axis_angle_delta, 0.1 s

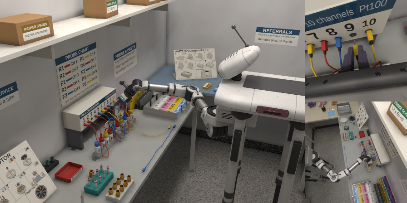R 956 -153 1030, 70 -1 -71, -1 -100 0, 11. Base. Camera 18 1495 1934, 34 -84 -43, -93 -38 0

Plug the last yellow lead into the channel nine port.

position: 0.2 0.1 -0.3; rotation: -0.68 -0.55 0.49 0.2; gripper: 0.0
